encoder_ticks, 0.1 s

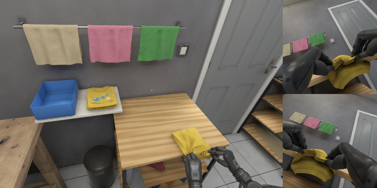R joints 6 53 -55 120 -94 -47 135, 410 -141 25, 82 41 -40, 44 0 90, 0, tips 15 41 124, 22 52 126, 4 49 124, -13 48 122, -28 50 110. L joints 50 26 -108 112 -68 -84 116, 407 -31 25, 82 -41 -40, -44 0 -90, 0, tips 14 -41 125, 22 -49 125, 3 -50 126, -13 -47 122, -28 -49 109. Torso joints 235. Base. Camera 62 390 731, 78 -24 -58, -25 -97 6
2119,2650,1426,3414,976,1510,3579,0,15,41,124,22,52,126,4,49,124,-13,48,122,-28,50,110,2619,2345,822,3328,1269,1092,3364,0,14,-41,125,22,-49,125,3,-50,126,-13,-47,122,-28,-49,109,235,0,0,2048

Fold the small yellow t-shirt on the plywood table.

2118,2650,1426,3414,976,1510,3579,50,15,1,126,23,90,128,4,95,128,-16,98,124,-31,94,108,2619,2345,822,3328,1269,1092,3364,0,19,-71,110,19,-32,117,5,-40,121,-13,-48,122,-28,-50,109,235,0,0,2048
